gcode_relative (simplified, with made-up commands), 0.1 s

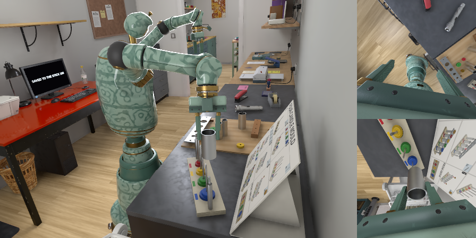R 218 -734 230, -13 -32 -94, 93 -36 -1, 45. L 474 111 368, 0 0 -100, 0 -100 0, 110. Base. Camera -3 -1360 569, 19 90 -38, 97 -24 -8

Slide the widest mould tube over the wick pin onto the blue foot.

T1 G91 G1 X-3.0 Y-2.3 Z-3.7 A-0.5 B0.1 C-0.5 S35.1
